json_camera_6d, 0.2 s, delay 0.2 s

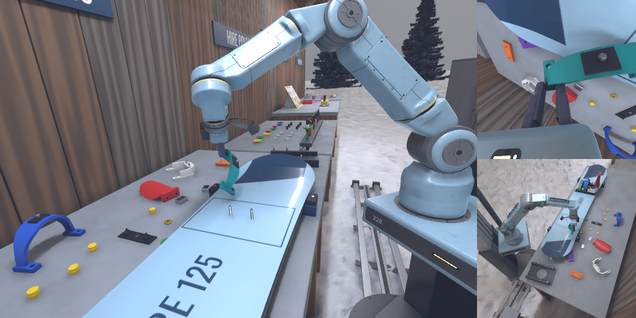R -46 -20 657, 7 70 71, 9 71 -70, 17. Base. Camera 325, -7 -95 -30
{"arm": {"position": [-0.046, -0.020, 0.657], "rotation": [0.994, -0.113, 0.011, 0.088, 0.706, -0.702], "gripper": 0.017}, "base": [0.000, 0.000, 0.000]}

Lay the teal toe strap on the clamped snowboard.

{"arm": {"position": [-0.005, -0.039, 0.665], "rotation": [0.795, -0.575, 0.193, 0.571, 0.601, -0.559], "gripper": 0.010}, "base": [0.000, 0.000, 0.000]}
